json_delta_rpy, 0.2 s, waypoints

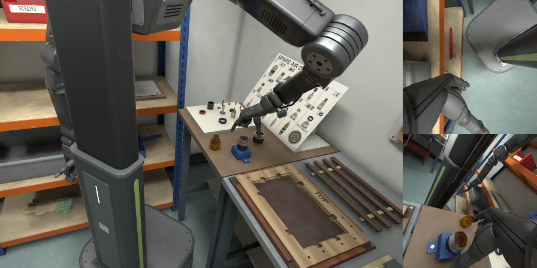R 232 -316 901, 0 1 -100, -29 96 1, 60, tips 13 -10 103, 13 88 104, 5 37 62, -8 33 56, -18 33 50. L -111 273 625, -81 -5 -58, -56 -18 81, 81, tips 13 10 103, 18 -89 104, 3 -90 105, -11 -90 102, -24 -88 86. Base. Camera -521 -512 1375, 75 37 -55, 49 -87 9

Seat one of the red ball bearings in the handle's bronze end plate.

{"right": {"position": {"x": 22.6, "y": 8.4, "z": 12.8}, "rotation": {"roll": -0.1, "pitch": 0.5, "yaw": 0.0}, "grip": 0.54, "thumb": {"thumb_x": 0.2, "thumb_y": 11.0, "thumb_z": -3.3}, "index": {"index_x": 0.1, "index_y": -15.4, "index_z": -8.1}, "middle": {"middle_x": 0.0, "middle_y": 0.0, "middle_z": 0.1}, "little": {"little_x": 0.2, "little_y": 0.0, "little_z": 0.1}}, "left": {"position": {"x": -0.1, "y": 0.9, "z": -0.4}, "rotation": {"roll": 0.0, "pitch": -0.1, "yaw": 0.0}, "thumb": {"thumb_x": 0.0, "thumb_y": -0.1, "thumb_z": 0.0}, "index": {"index_x": 0.0, "index_y": 0.1, "index_z": 0.0}, "middle": {"middle_x": 0.0, "middle_y": 0.1, "middle_z": 0.0}, "little": {"little_x": 0.0, "little_y": 0.1, "little_z": 0.0}}, "base": {"forward": -0.1, "left": 0.1, "turn_left": 0.0}}
